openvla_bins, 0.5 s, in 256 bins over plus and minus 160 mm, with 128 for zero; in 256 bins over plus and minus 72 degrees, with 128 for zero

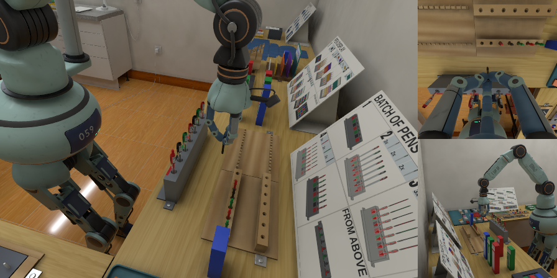R 38 -5 538, -5 78 62, -70 42 -58, 0, tips 0 -7 146, 8 5 146, -7 3 146. Base. Camera 1270, 6 -78 -62

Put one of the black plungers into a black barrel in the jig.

65 100 97 128 128 128 0 128 128 128 128 128 128 128 128 128 128 128 128
